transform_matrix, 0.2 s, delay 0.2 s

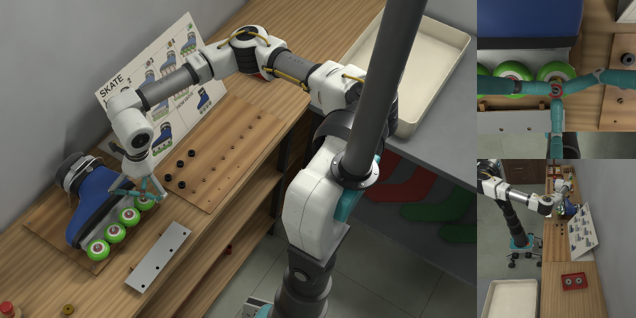R 497 27 77, 1 0 -100, -51 -86 0, 15, tips 0 -14 166, 12 7 166, -12 7 167. Base. Camera -178 689 1487, 30 -52 -80, -84 -55 4
matrix: 0.861 -0.508 0.005 0.497 -0.508 -0.861 -0.003 0.027 0.006 0.000 -1.000 0.077; gripper: 0.015; thumb: 0.000 -0.014 0.166; index: 0.012 0.007 0.166; middle: -0.012 0.007 0.167
base: 0.000 0.000 0.000

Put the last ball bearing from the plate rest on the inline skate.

matrix: 0.861 -0.508 -0.004 0.496 -0.508 -0.861 0.001 0.026 -0.004 0.001 -1.000 0.063; gripper: 0.000; thumb: 0.000 -0.011 0.165; index: 0.010 0.006 0.165; middle: -0.010 0.006 0.166
